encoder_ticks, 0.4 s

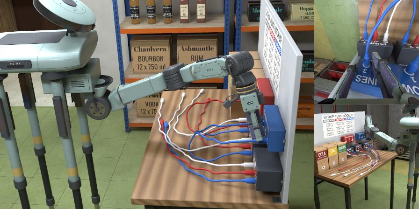R joints 3 110 78 51 -94 -94 -53, 827 -366 217, 25 -21 -94, 8 98 -20, 30. Torso joints 609. Base. Camera 581 -1541 889, -6 90 -42, 100 5 -5
2081,3304,2933,2626,984,984,1440,30,609,0,0,2048

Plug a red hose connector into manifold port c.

1984,3333,2890,2735,960,942,1365,30,610,0,0,2048
